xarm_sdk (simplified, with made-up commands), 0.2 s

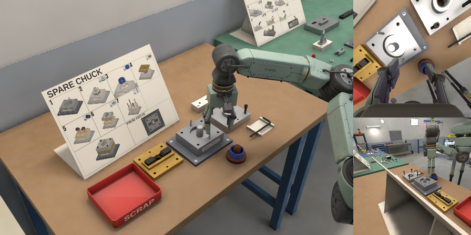R 683 30 111, 1 0 -100, -57 -82 -1, 64. Base. Camera 81 730 880, 59 -51 -63, -66 -75 -1
arm.set_servo_cartesian([682.6, 30.5, 110.6, -179.5, -0.4, -34.5])
arm.set_gripper_position(450)
base.move(0.0, 0.0, 0.0)

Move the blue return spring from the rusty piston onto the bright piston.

arm.set_servo_cartesian([643.0, 16.7, 107.7, -180.1, -0.3, -18.8])
base.move(0.1, -0.1, 0.0)
